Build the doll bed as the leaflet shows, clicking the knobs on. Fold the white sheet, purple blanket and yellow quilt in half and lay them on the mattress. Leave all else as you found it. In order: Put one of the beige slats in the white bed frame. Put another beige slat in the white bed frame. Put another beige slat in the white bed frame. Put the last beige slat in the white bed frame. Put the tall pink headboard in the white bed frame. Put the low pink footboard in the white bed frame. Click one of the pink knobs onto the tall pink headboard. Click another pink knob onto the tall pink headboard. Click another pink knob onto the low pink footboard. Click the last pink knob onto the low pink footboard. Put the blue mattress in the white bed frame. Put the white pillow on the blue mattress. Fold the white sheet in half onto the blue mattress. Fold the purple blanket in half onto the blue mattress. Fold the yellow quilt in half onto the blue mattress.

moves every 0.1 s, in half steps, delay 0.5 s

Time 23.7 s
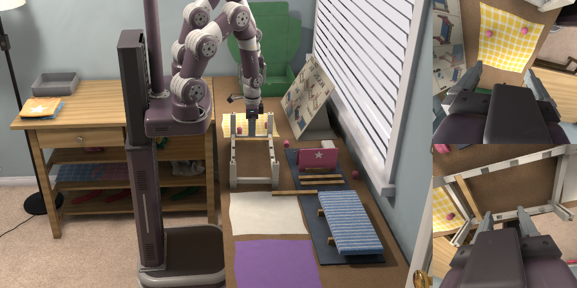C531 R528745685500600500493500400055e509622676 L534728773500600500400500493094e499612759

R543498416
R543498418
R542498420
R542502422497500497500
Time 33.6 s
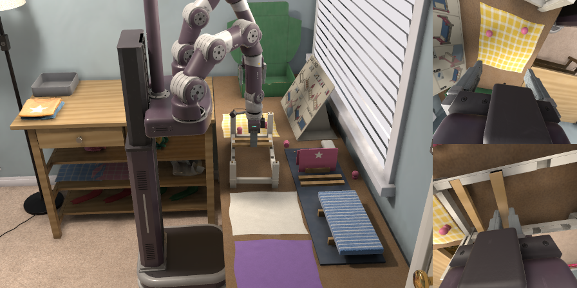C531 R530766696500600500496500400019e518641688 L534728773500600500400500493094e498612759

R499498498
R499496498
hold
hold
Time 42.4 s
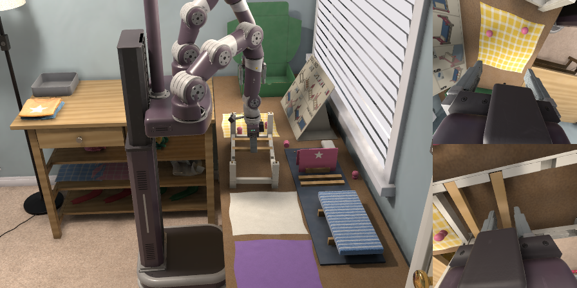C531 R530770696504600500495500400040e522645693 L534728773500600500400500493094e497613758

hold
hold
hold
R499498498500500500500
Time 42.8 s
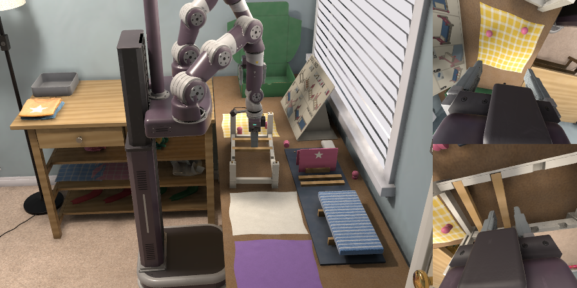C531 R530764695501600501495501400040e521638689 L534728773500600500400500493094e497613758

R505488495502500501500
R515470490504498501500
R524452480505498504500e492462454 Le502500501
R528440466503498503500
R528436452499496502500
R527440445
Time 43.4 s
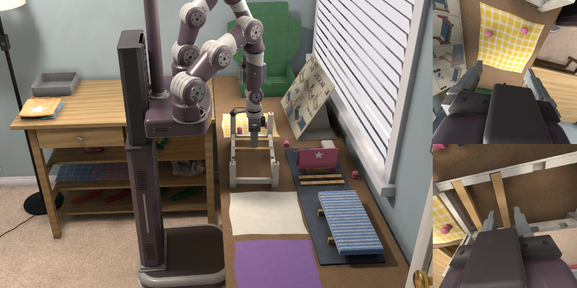C531 R530764695501600501495501400040e522638689 L534728773500600500400500493094e497613758

R521450444494498498500
R514462454
R507480473494500498500
hold
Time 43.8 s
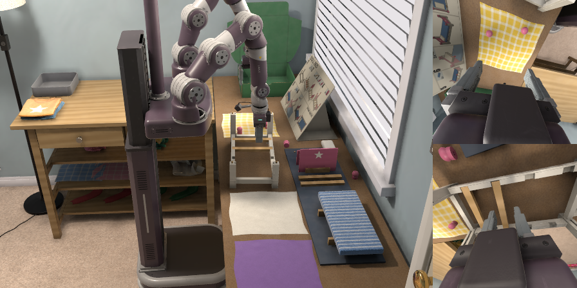C531 R535755691499600504497504400040e520630680 L534728773500600500400500493094e497613758

hold
hold
hold
R508498488
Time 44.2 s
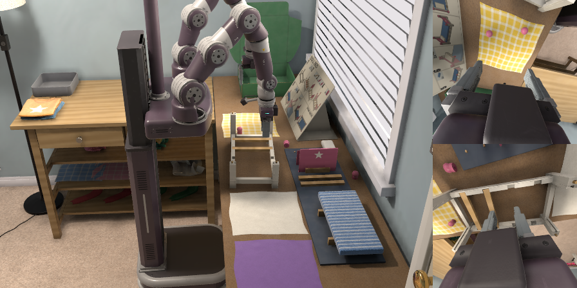C531 R540744680500600502499502400040e517622670 L534728773500600500400500493094e497613758

R519498474
R536498460500498500500
R550498445
R556500439500498500500
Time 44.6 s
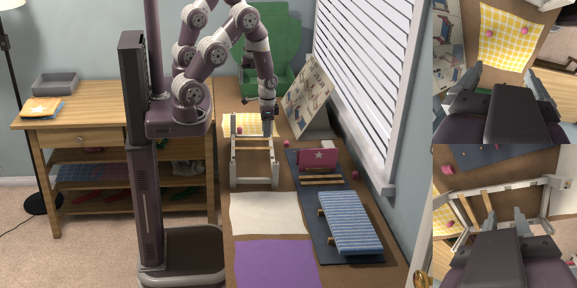C531 R541743679500600500498500400040e517621670 L534728773500600500400500493094e497613758

R557500437
R559498435498498499500
R559498435
R561498434499498498500
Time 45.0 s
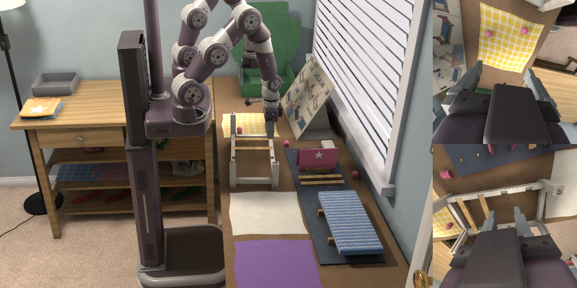C531 R545743674500600500499500400040e519622666 L534728773500600500400500493094e497613758

R563500436
R565506445498498499500
R566514456
R571522467
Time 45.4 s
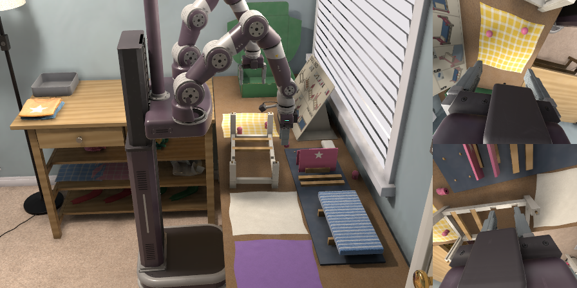C531 R558743660499600500501500400040e524625656 L534728773500600500400500493094e497613758

R574528479
R568538485
R558546487501500498497
R539552492
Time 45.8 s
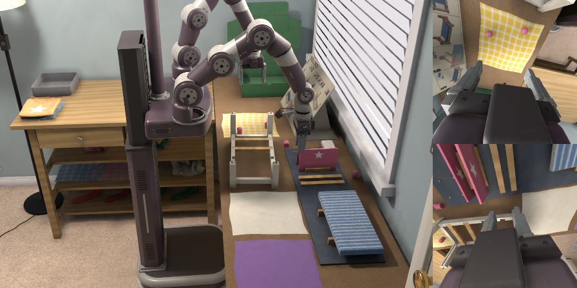C531 R572744647499600500502500400040e530631648 L534728773500600500400500493094e497613758

R521552498
R508540500
R502526501
R498512501
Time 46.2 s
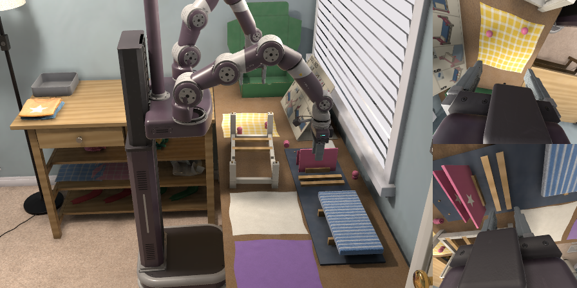C531 R587750641498600500502500400040e538645645 L534728773500600500400500493094e497613758

R498502501
hold
hold
hold
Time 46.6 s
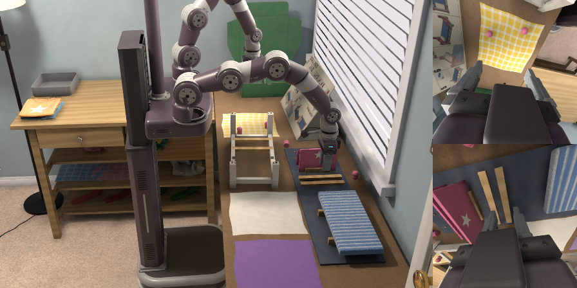C531 R594761640499600500502500400037e543657644 L534728773500600500400500493094e497613758

hold
hold
R498498501
hold
hold
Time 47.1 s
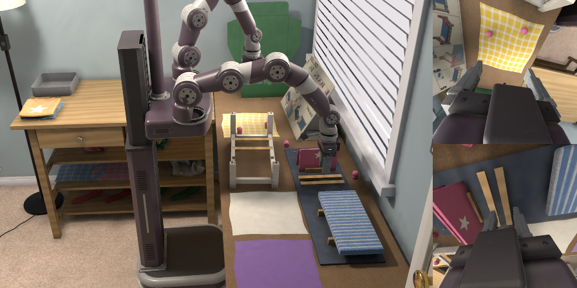C531 R594763640499600500502500400037e543658644 L534728773500600500400500493094e497613758

hold
R500512500501500498503
R500530500501500498497
R501548498
R502558499
R501546498
R498528499499500498500
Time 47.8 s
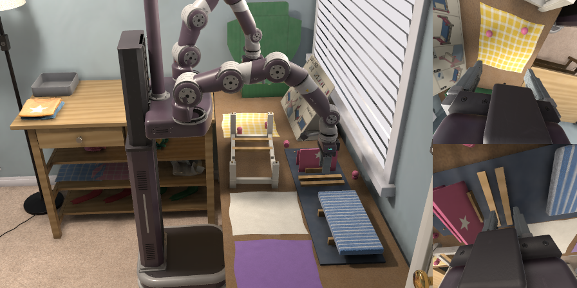C531 R594763640500600500502500400039e543658644 L534728773500600500400500493094e497613758

R498512499
hold
hold
hold
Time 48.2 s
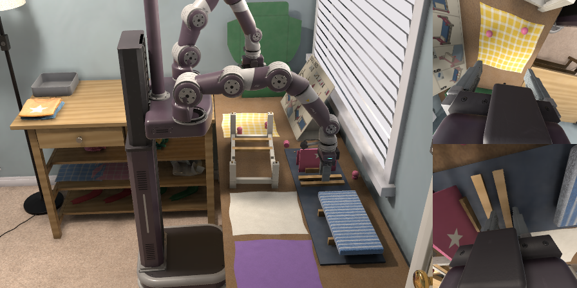C531 R594774640499600501502501400034e545667644 L534728773500600500400500493094e497613758

R498500499
R498506499
R498510499
R498508501
R498508499500500500500
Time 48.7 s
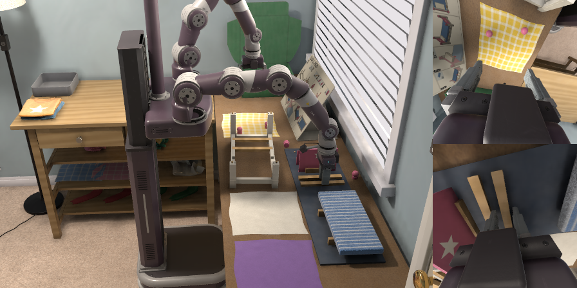C531 R594776640501600500502500400034e546670644 L534728773500600500400500493094e497613758

R498506499
R498502499
hold
hold
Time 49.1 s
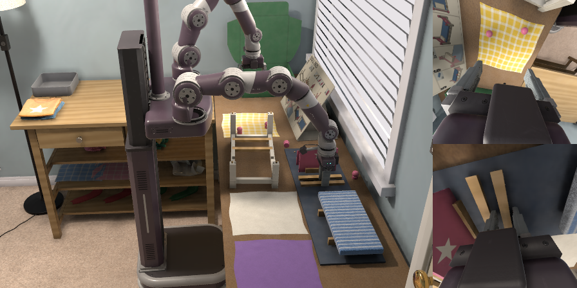C531 R594778640500600500502500400034e546671644 L534728773500600500400500493094e497613758

R498498499500500500466
hold
hold
hold
hold
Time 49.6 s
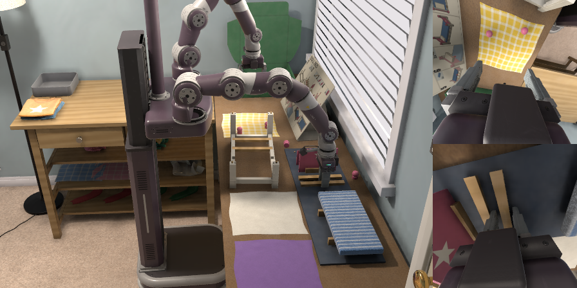C531 R594780640500600500502500400034e546673644 L534728773500600500400500493094e497613758

hold
R498482501
R498464501
R498444501
R496426501
R489416501501502502500
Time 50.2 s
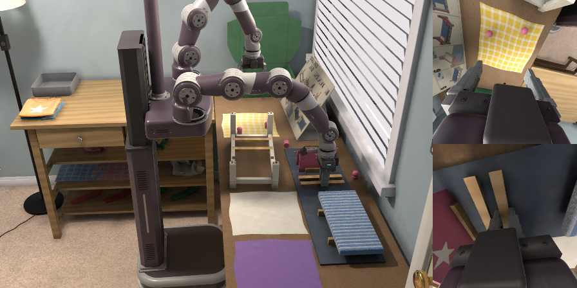C531 R594780640500600500502500400019e546673644 L534728773500600500400500493094e497613758

R482412504
R474414505
R467420508499502502500
R457434515
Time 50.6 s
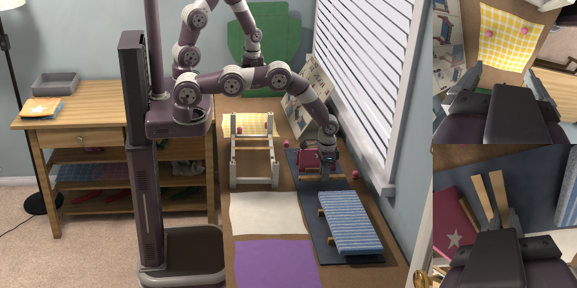C531 R594771640501600500502500400019e545666644 L534728773500600500400500493094e497613758

R446450523501502502500
R436472530501504502500
R426488538
R420498543499502502500
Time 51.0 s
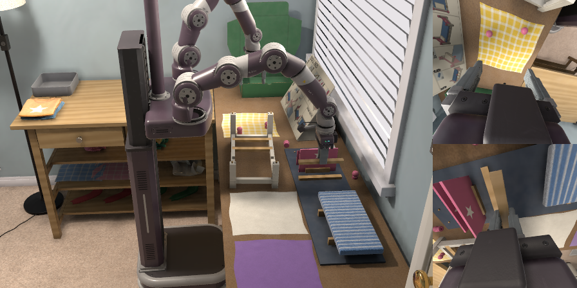C531 R590752641501600500501500400019e540650645 L534728773500600500400500493094e497613758

R420498545
R418500544502502501500
R418500542502502501500
R421500541501502502500
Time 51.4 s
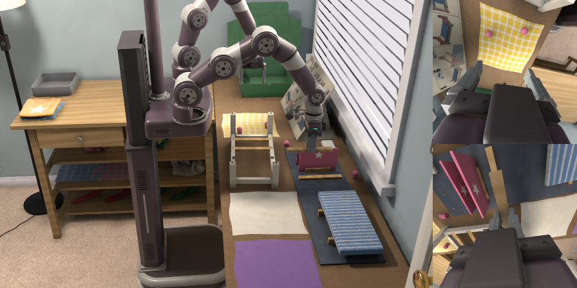C531 R578744647500600500499500400019e533636648 L534728773500600500400500493094e497613758

R420500543501502502500
R422506543499502502500
R424516542499502502500
R429530539502502501500e504508540 Le498500499
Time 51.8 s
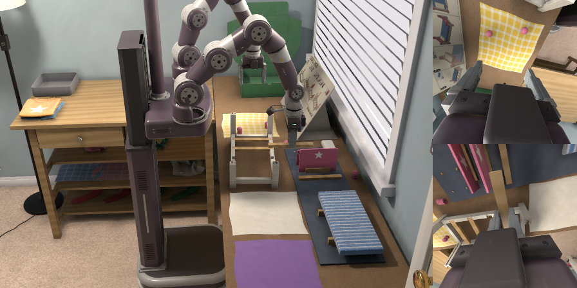C531 R561744657501600500497500400019e526628653 L534728773500600500400500493094e497613758

R436542537
R448550531
R458554524e503548534 Le502500501
R471556517500500500500
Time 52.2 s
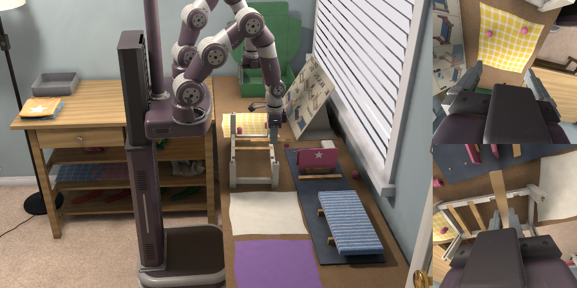C531 R544745666500600500496500400019e520623660 L534728773500600500400500493094e497613758

R483556510
R493546504
R496532499
R497514497
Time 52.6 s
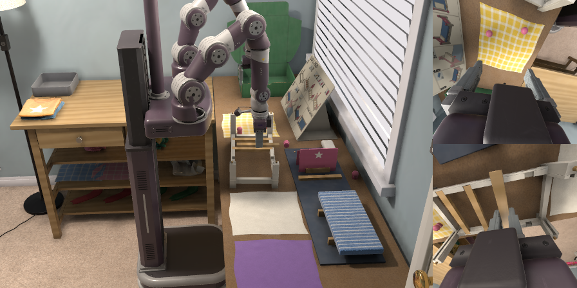C531 R532755674500600500495500400019e522628670 L534728773500600500400500493094e497613758

R496504499
hold
hold
hold
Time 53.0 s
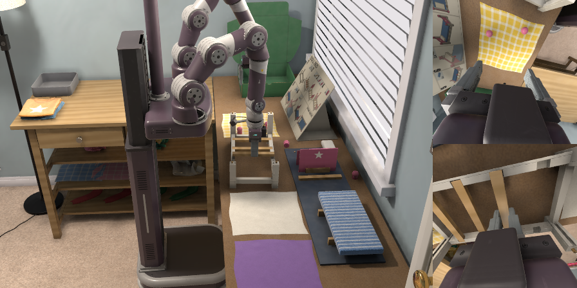C531 R529767676500600500495500400019e524639675 L534728773500600500400500493094e497613758

R501498498
R500498500
R500502500
R500504500
R498504499
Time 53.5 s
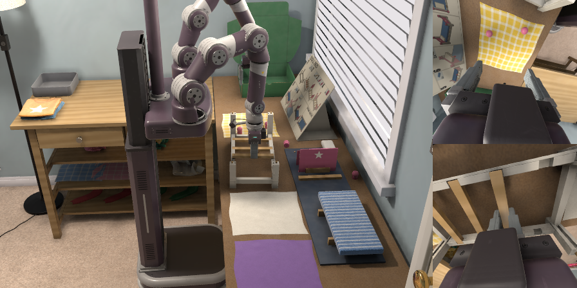C531 R528768676500600500495500400019e525641675 L534728773500600500400500493094e497613758

R498504499
R498506499
R499506498
R499496498
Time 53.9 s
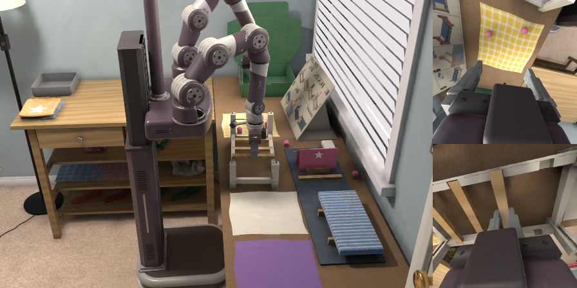C531 R529768676500600500495500400019e526641675 L534728773500600500400500493094e497613758

hold
hold
hold
hold
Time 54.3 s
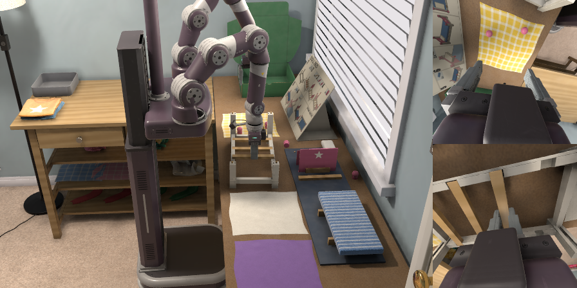C531 R529769676500600500495500400019e526643676 L533728773500600500400500493094e497613758

hold
hold
R499500498
hold
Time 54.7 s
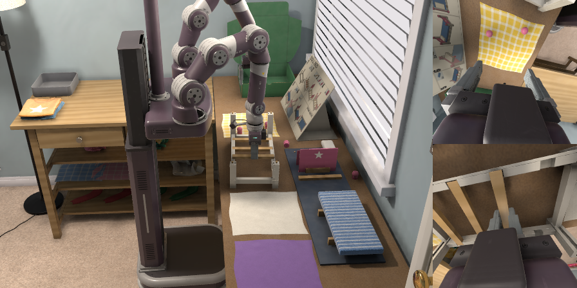C531 R529769676500600500495500400019e526642675 L534728773500600500400500493094e497613758

R499502498
hold
R498504499
R498504499
R498504499
R499504498
R499504498
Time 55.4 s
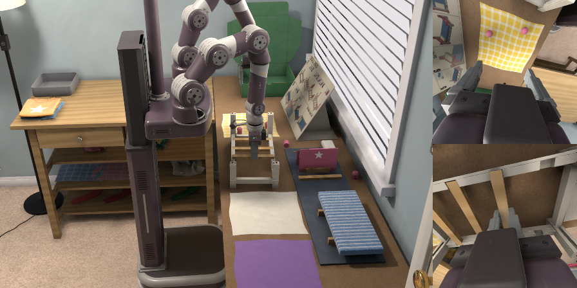C531 R529769676500600500495500400019e526643675 L534728773500600500400500493094e497613758

R498504499
hold
R498502499
R499504498
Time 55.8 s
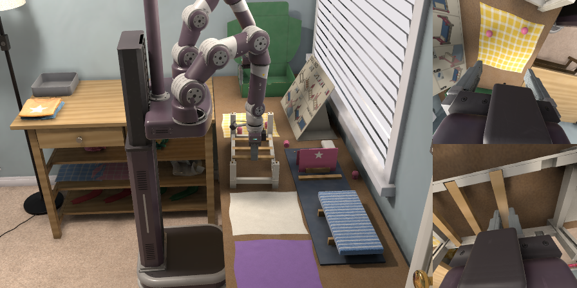C531 R529770676500600500495500400019e527644675 L534728773500600500400500493094e497613758

hold
R498498499
hold
hold
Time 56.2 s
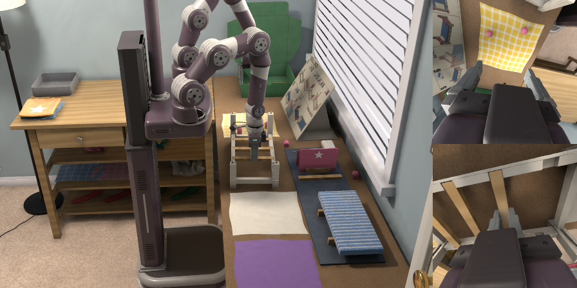C531 R529771676500600500495500400019e527645676 L534728773500600500400500493094e497613758

hold
hold
hold
R501500498500500500521
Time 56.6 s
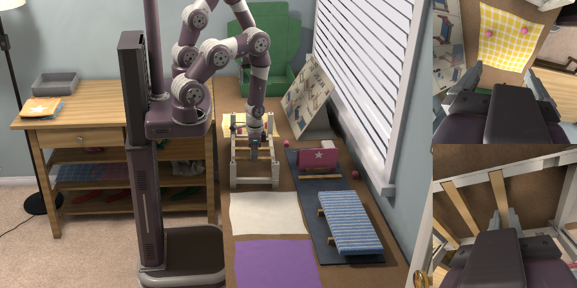C531 R529772676500600500495500400019e527645676 L534728773500600500400500493094e497613758

hold
hold
hold
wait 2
R498484499
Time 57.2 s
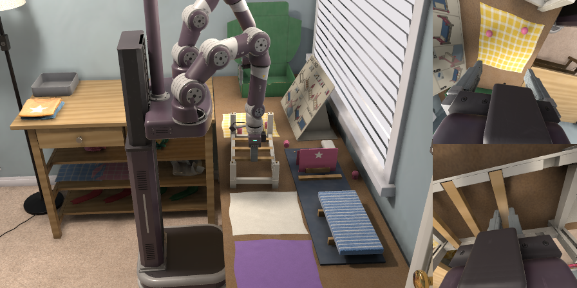C531 R529772676500600500495500400027e527645676 L534728773500600500400500493094e497613758

R499466498
R504446495
R511434491
R523430483e466438464
R535434476500498500500e472446459
R547436471500496500500e479454457
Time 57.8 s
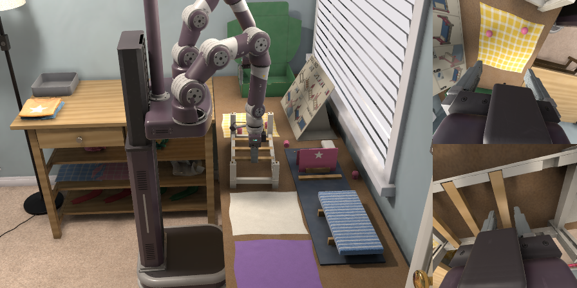C531 R529771676500600500495500400040e527644675 L534728773500600500400500493094e497613758

R553442467e486464461
R557454464500498500500e493478463
R564464463500496500500
R571478461
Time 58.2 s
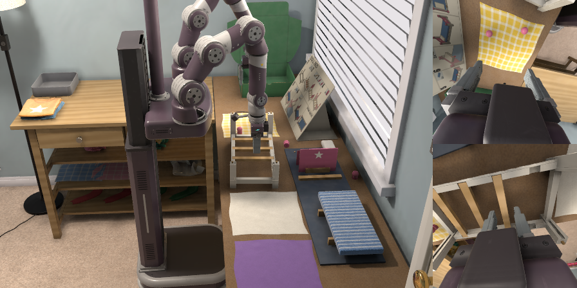C531 R531757674500600500495500400040e521632670 L534728773500600500400500493094e496613758

R574492458498498499500
R576498458498498499500
R576498458
R576500458499498498500
